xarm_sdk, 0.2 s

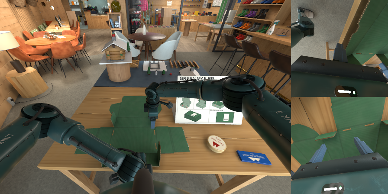R 535 -45 87, 6 -1 -100, -100 0 -6, 90. L 287 -1 38, 25 -19 -95, 97 5 25, 0. Base. Head -1 39. Camera 114 -2 590, 78 -1 -63, -2 -100 0
right.set_servo_cartesian([535.0, -45.4, 86.8, -176.8, -0.5, -90.0])
right.set_gripper_position(696)
left.set_servo_cartesian([287.0, -1.0, 37.5, 165.3, 11.1, 90.1])
left.set_gripper_position(0)
base.move(0.0, 0.0, 0.0)
head.move(-0.9, 39.0)

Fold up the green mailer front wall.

right.set_servo_cartesian([576.0, -66.2, 86.7, -173.8, -0.1, -90.1])
left.set_servo_cartesian([288.3, -50.0, 36.5, 165.3, 11.2, 90.0])
left.set_gripper_position(2)
